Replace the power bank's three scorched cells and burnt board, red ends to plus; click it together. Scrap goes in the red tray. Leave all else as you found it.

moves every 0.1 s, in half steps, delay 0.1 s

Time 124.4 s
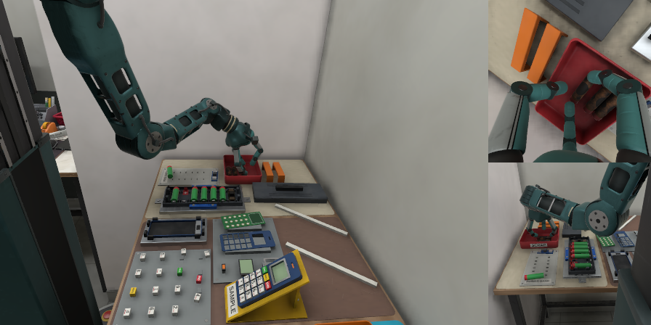C528 R511617468534594504407534490046t500488645i536521653m465520653e442569407

Ri504503500m496503500
Ri497498500m502499500
Ri495497500m504498500
Rm504498500
hold
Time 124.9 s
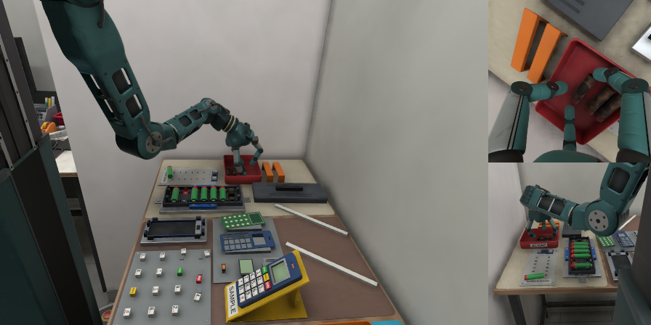C528 R511617468534594504407534490052t500487645i540523653m461523653e442569407

hold
hold
R500488500t500471508i497498500m503498500
R496474499t500467508i501500500m499501500
R482464500500498500500t500471506
R463464496500496500500
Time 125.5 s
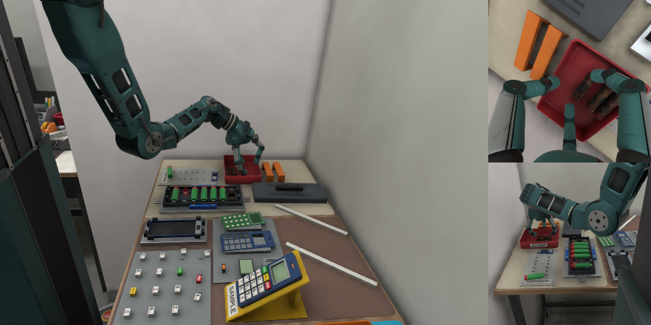C528 R510613468534594504407534490071t500458653i539522653m461522653e441570407

R436474494500496500500t500496500
R413488492500494500500
R400496492500492500500
R398498492500492500500
R398498492499492501500
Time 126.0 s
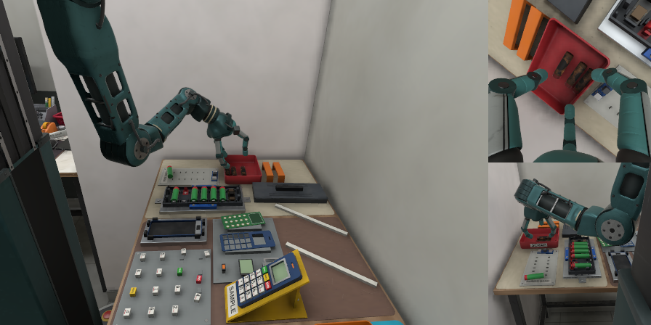C528 R491609466534594506407535485075t500454653i540523653m460523653e433573398

R398500492499492501500
R398500492499492501500
R399498490500494500500
R398498492501494501500
R400500492500492503500
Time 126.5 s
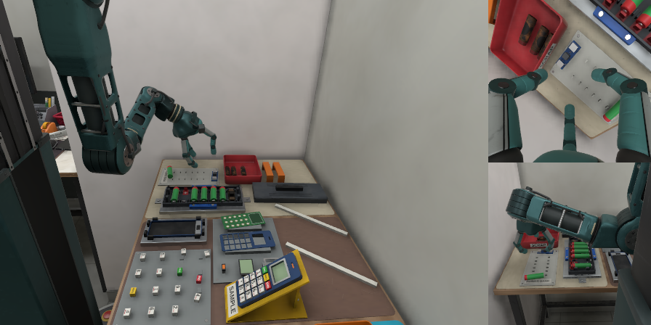C528 R464608464534594508409535479075t500454653i540523653m460523653e428574390

R417508493499494501500
R440520495499496501500
R467528498
R486528501
R497518500
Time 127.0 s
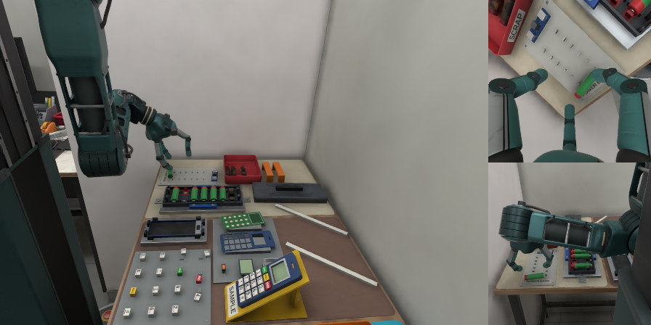C528 R447613463534594509409535476075t500454653i540523653m460523653e427574389

hold
R500502500
hold
hold
R501504501500498500500
R501510501
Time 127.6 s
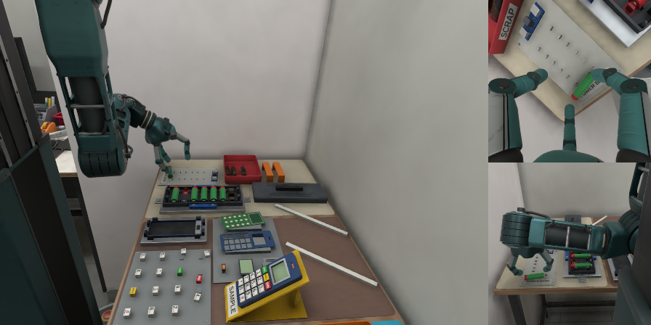C528 R447614463533594509409534475075t500454653i540523653m460523653e427574389

R500514500500498500500
R500512500
hold
hold
hold
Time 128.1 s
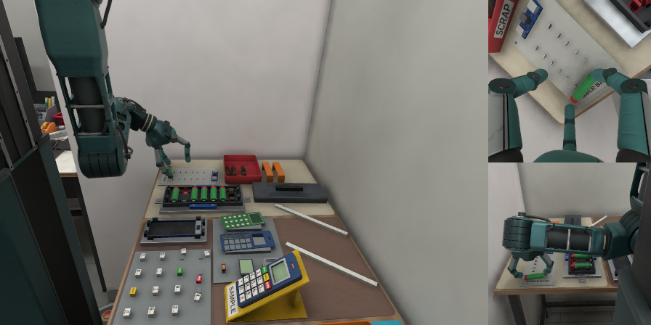C528 R447617463533594510410534474075t500454653i540523653m460523653e427574389

R500502500t500506500i495497500m505497500
R500504500t500511500i490494500m510494500
Rt500512500i489494500m511494500
Rt500512500i489494500m511493500
Rt500513500i499499499m501499499
Rt500502499i494497498m506497498
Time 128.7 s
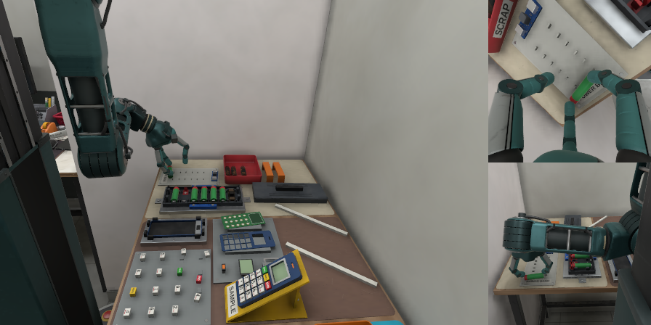C528 R447617463533594510410534474057t500468653i534520654m466519654e427574389

Rt500506497i484491494m516491494
Rt500511493i474485489m526485489
Rt500519491i466481484m534481484
Rt500514493m534481483
Rt500506497
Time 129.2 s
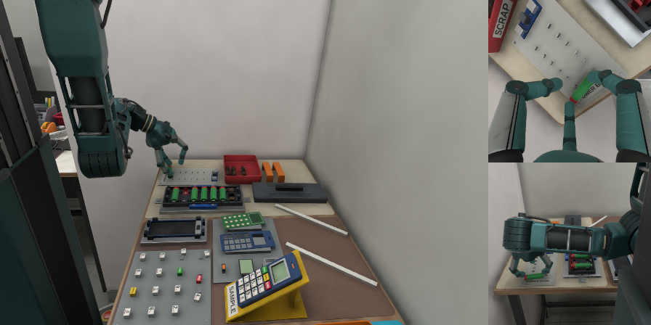C528 R447617463533594510410534474045t500486645i534520653m466519653e427574389

Rt500500501
hold
R500498500t500499501
R500490500
R501476499
R508460488500502500500
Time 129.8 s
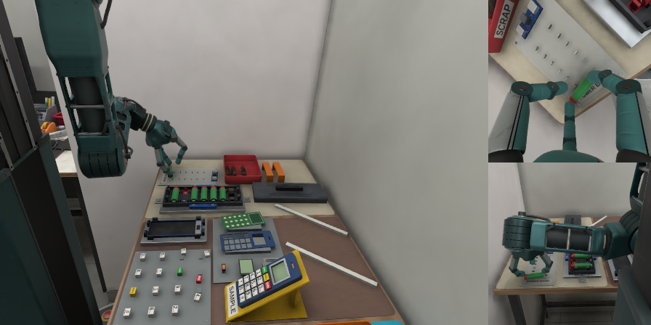C528 R447615463533594510410534474044t500488645i534520653m466519653e427574389

R515452471500504500500
R529460443500508500500
R542474420500510500500
R550482405500512500500
R551482404499514499500
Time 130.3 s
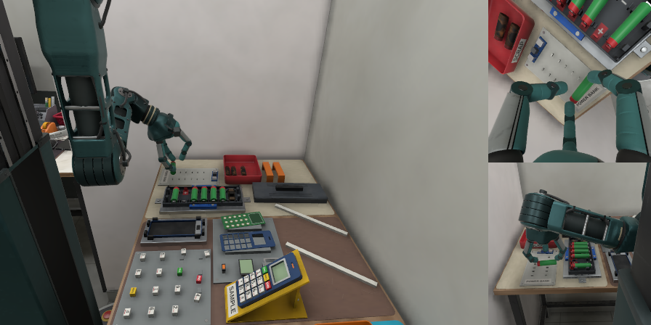C528 R456606447533594508408534481044t500488645i534520653m466519653e430573376

R551482404499514499500
R547486411499512499500
R537500426499510499500
R525514448500508500500
R515526471
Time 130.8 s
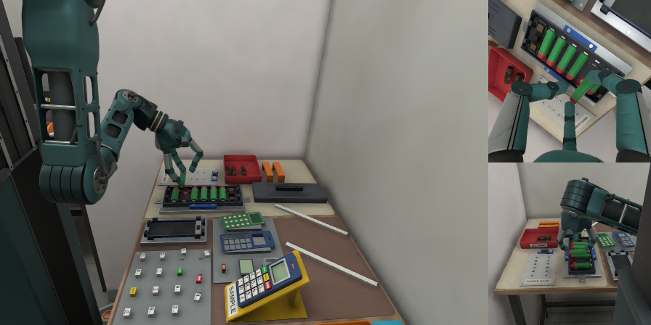C528 R466605426534594504406534490044t500488645i534520653m466519653e427570358

R506528490
R503520500
hold
hold
hold
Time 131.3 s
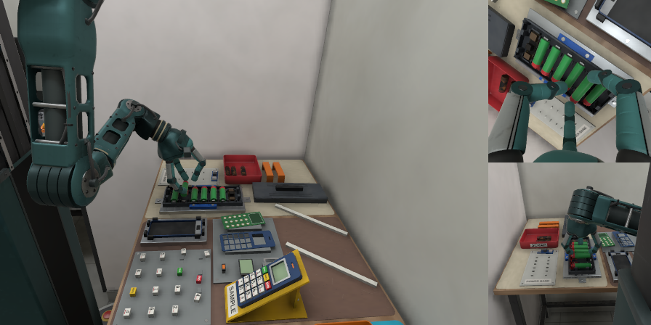C528 R467609425534594504406534490044t500488645i534520653m466519653e426569356

hold
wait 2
R500508500
R500518500503498500500
R500522500
R500522497
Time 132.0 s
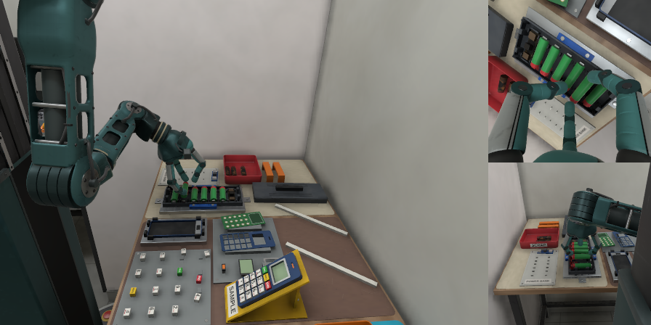C528 R467612425534594505407534490044t500488645i534520653m466519653e426569355

R500520500
R500520500
R500524500
R500528500
R500532500
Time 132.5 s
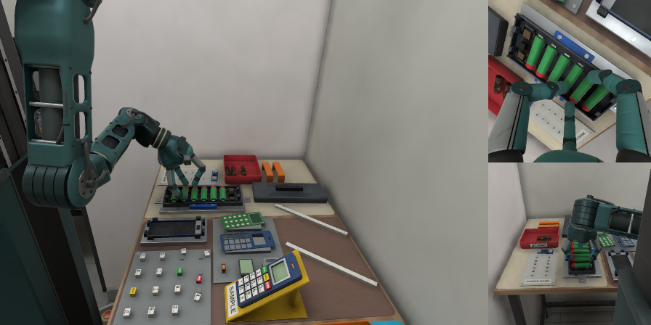C528 R467614425534594506407535490044t500488645i534520653m466519653e426569354

R500532500m533481484
R501532499
hold
hold
hold
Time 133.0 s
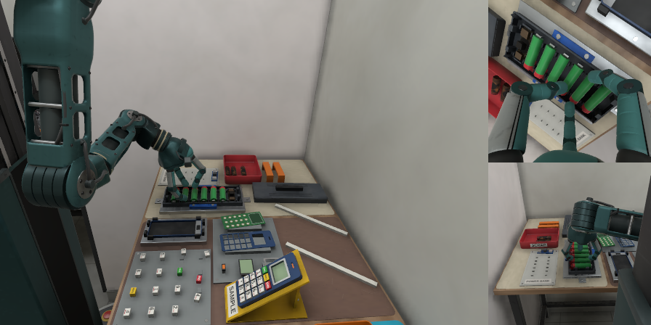C528 R468615425534594506407534490044t500488645i535520652m466519653e426569355

R500514497m533481485
R500502497t500492503i475485491m524486491
R500498497499500499500t500477507i492495498m507496498
Rt500468508i504503500m495503500
Rt500473505i507504500m493504500
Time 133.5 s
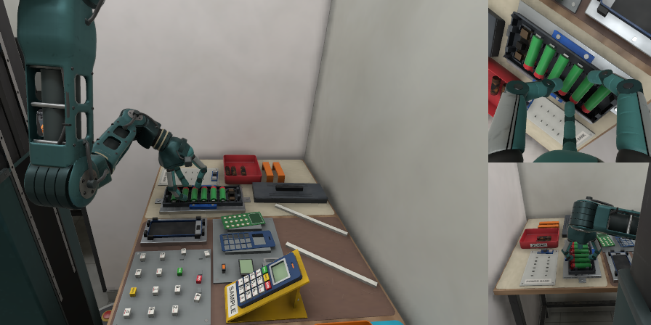C528 R468615425534594505406534490057t500468651i534520653m466520653e426569354

Ri508505500m492505500
R501494501t500495500i505503500m493504500
R500486503i501501500m497502500
R500480503m500500499
R500480500m501499500
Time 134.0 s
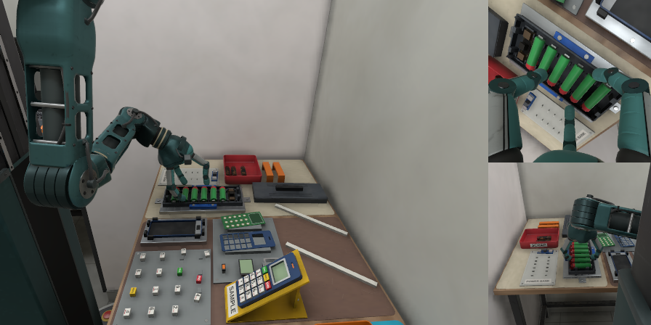C528 R467612425534594505407534490078t500453653i541524653m458524653e426569354

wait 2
R500500500
hold
Rt500503500i498499500m502499500
R501492501t500509500i493496500m507496500
R507482501t500512500i490494500m510494500
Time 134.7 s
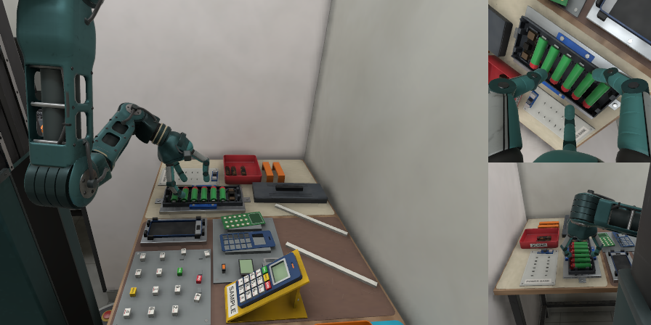C528 R468610425534594505407534490073t500456653i539523653m461523653e426569355

R516482501t500513500i489494500m511494500
R524488503t500513500i489494500m511494500
R527494503t500513500i489494500m511494500
R529498504t500513500i489494500m511494500
R529502504t500506500i489494500m511494500
